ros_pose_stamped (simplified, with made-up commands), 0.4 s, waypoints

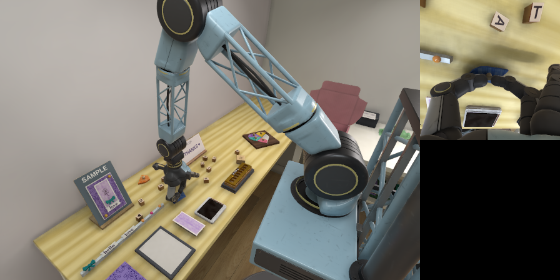R 572 -44 19, 1 -12 -99, 10 -99 12, 6, tips 0 -17 158, 30 121 161, 0 12 160, -30 122 160. Camera 113 572 765, 39 -76 -52, -88 -47 3
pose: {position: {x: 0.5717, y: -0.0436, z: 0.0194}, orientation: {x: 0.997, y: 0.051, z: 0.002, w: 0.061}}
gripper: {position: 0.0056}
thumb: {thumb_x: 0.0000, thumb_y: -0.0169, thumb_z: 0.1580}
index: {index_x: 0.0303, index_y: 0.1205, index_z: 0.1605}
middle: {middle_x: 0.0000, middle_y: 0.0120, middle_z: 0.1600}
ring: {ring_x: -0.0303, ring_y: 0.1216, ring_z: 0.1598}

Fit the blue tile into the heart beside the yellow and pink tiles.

pose: {position: {x: 0.5707, y: -0.0478, z: 0.0448}, orientation: {x: 0.996, y: 0.060, z: 0.002, w: 0.061}}
gripper: {position: 0.0000}
thumb: {thumb_x: 0.0000, thumb_y: -0.0129, thumb_z: 0.1563}
index: {index_x: 0.0303, index_y: 0.1098, index_z: 0.1687}
middle: {middle_x: 0.0000, middle_y: 0.0059, middle_z: 0.1573}
ring: {ring_x: -0.0303, ring_y: 0.1112, ring_z: 0.1673}
